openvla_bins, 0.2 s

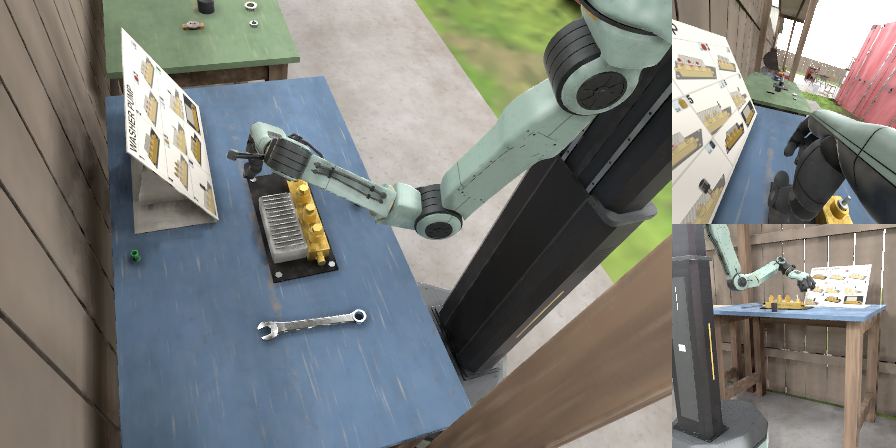R -211 -152 1163, -46 38 80, 2 -90 44, 15, tips 22 32 128, 23 80 130, 8 52 89, -13 48 80. Base. Camera 1817, 11 -59 -80

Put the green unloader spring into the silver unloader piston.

101 129 123 139 115 105 33 128 128 128 128 128 128 128 128 128 128 128 128 128 128 128
